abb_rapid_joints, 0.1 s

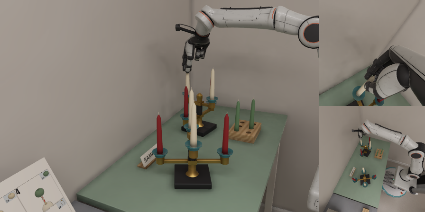R joints 3 27 63 -49 68 44, 808 -116 310, 18 4 -98, 59 -81 8, 5, tips 22 51 176, 34 76 178, 9 79 178, -15 61 80, -31 59 73. Torso joints 368. Base. Camera 112 1088 627, 55 -76 -34, -82 -58 -3
MoveAbsJ [2.9,26.8,63.5,-49.1,68.5,43.9], vmax, fine, tool0;
g_MoveTo 4.5;
Set_thumb [22.1,51.5,176.3];
Set_index [33.9,75.8,177.7];
Set_middle [8.7,78.7,177.7];
Set_ring [-14.5,60.8,79.7];
Set_little [-31.0,59.1,72.6];
Set_torso [368.4];
Set_base [0.0,0.0,0.0];

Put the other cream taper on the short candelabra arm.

MoveAbsJ [2.9,26.6,65.1,-49.1,66.9,45.4], vmax, fine, tool0;
g_MoveTo 0.0;
Set_thumb [22.1,63.7,172.4];
Set_index [32.6,71.8,175.9];
Set_middle [8.3,69.5,173.4];
Set_ring [-14.7,60.6,79.2];
Set_little [-30.3,58.9,73.0];
Set_base [-0.1,-0.1,0.0];
